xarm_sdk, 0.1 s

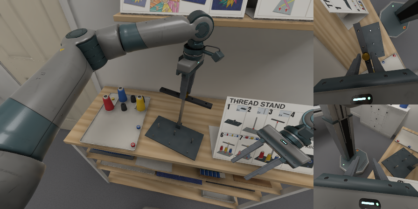R 332 -270 146, -35 69 -64, 89 45 0, 49. L 581 -72 258, 0 0 -100, -86 51 0, 38. Base. Head 6 45. Camera 136 5 629, 70 7 -71, 10 -99 0
right.set_servo_cartesian([331.6, -269.9, 146.1, -180.0, -50.3, 116.9])
right.set_gripper_position(324)
left.set_servo_cartesian([581.4, -71.7, 257.8, 180.0, -0.2, -120.7])
left.set_gripper_position(253)
base.move(0.0, 0.0, 0.0)
head.move(6.0, 45.0)

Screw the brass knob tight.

right.set_servo_cartesian([331.6, -270.1, 145.9, -179.9, -50.3, 116.8])
left.set_servo_cartesian([581.5, -71.9, 257.8, 179.9, -0.2, -83.7])
base.move(-0.1, 0.0, 0.0)
